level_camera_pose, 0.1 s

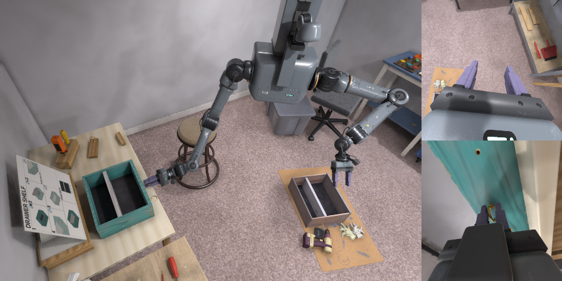R -297 1267 850, -87 0 -49, 11 98 -19, 19. L 738 1105 776, 7 77 -64, -99 0 -11, 60. Base. Camera 2222, 4 72 69, 100 -5 0
R426817463413500451511598481019 L685776444507577436401500489060 B500500500

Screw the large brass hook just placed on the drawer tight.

R426817463413501451511598481040
